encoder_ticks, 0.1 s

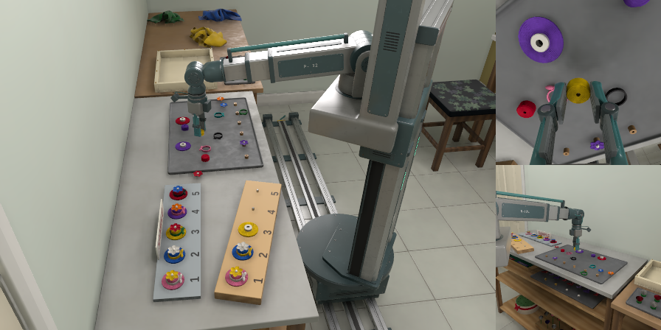R joints -27 83 58 58 0 -83 19, 558 260 64, 0 0 -100, 14 -99 0, 29. Torso joints 656. Base. Camera -261 1426 944, 38 -71 -59, -89 -46 0
1739,2988,58,58,2047,1106,2268,29,656,0,0,2048

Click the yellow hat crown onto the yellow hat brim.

1685,3022,49,49,2048,1073,2310,1,656,0,0,2048
